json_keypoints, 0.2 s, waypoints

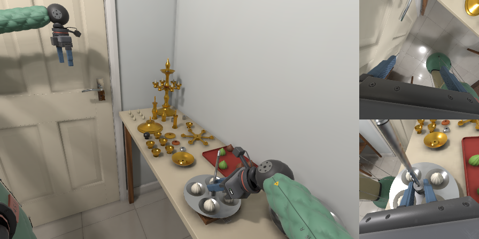R 622 -296 71, -1 77 -64, 100 1 0, 23. L 512 558 358, 0 0 -100, 0 -100 0, 110. Base. Camera 161 -530 521, 69 60 -40, 68 -73 6
{"right": {"points": [622.9, -387.8, 148.4, 600.8, -295.8, 71.5, 643.6, -295.5, 71.5]}, "left": {"points": [511.9, 557.7, 478.4, 511.7, 492.7, 358.4, 511.6, 622.7, 358.3]}, "base": [0.0, 0.0, 0.000]}

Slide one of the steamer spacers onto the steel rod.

{"right": {"points": [622.6, -388.0, 148.1, 589.2, -296.2, 71.1, 654.9, -295.8, 71.1]}, "left": {"points": [511.9, 557.5, 478.0, 511.8, 492.5, 358.0, 511.7, 622.5, 358.0]}}
